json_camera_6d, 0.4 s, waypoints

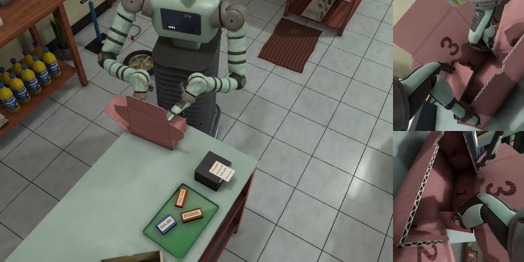R -258 -34 1672, -40 71 58, 50 70 -51, 0, tips 14 34 104, 17 43 105, 6 44 104. L -101 -41 1645, -20 75 63, 60 -41 68, 81, tips 13 22 96, 18 -101 97, 4 -101 98. Base. Camera 2180, 2 -59 -80
{"right": {"position": [-0.258, -0.034, 1.672], "rotation": [0.770, -0.092, 0.631, 0.501, 0.700, -0.509], "gripper": 0.000, "thumb": [0.014, 0.034, 0.104], "index": [0.017, 0.043, 0.105], "middle": [0.006, 0.044, 0.104]}, "left": {"position": [-0.101, -0.041, 1.645], "rotation": [-0.774, -0.519, 0.364, 0.600, -0.414, 0.685], "gripper": 0.081, "thumb": [0.013, 0.022, 0.096], "index": [0.018, -0.101, 0.097], "middle": [0.004, -0.101, 0.098]}, "base": [0.000, 0.000, 0.000]}

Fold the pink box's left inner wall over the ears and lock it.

{"right": {"position": [-0.260, -0.030, 1.676], "rotation": [0.770, -0.095, 0.631, 0.500, 0.704, -0.504], "gripper": 0.000, "thumb": [0.022, 0.067, 0.085], "index": [0.016, 0.020, 0.090], "middle": [0.004, 0.035, 0.100]}, "left": {"position": [-0.095, -0.032, 1.653], "rotation": [-0.733, -0.558, 0.390, 0.675, -0.522, 0.521], "gripper": 0.081, "thumb": [0.012, 0.022, 0.096], "index": [0.018, -0.101, 0.098], "middle": [0.003, -0.101, 0.098]}, "base": [0.000, 0.000, 0.000]}
